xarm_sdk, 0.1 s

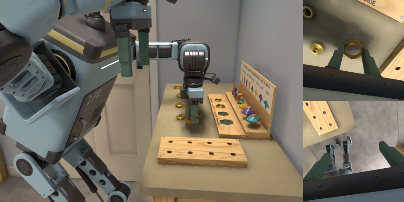R 348 -275 301, 1 0 -100, 0 -100 0, 110. L 443 50 46, 0 0 -100, 28 -96 0, 40. Base. Camera 509 -751 396, -25 91 -33, 97 25 -4
right.set_servo_cartesian([348.5, -275.2, 301.2, 179.7, -0.4, 0.0])
right.set_gripper_position(850)
left.set_servo_cartesian([443.3, 49.7, 45.7, -179.8, -0.1, 16.4])
left.set_gripper_position(308)
base.move(0.0, 0.0, 0.0)

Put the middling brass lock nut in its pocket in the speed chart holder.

right.set_servo_cartesian([348.7, -275.1, 301.0, 179.7, -0.4, 0.0])
left.set_servo_cartesian([481.4, 91.7, 53.7, -179.8, -0.1, 23.4])
left.set_gripper_position(231)
base.move(0.0, -0.2, 0.0)
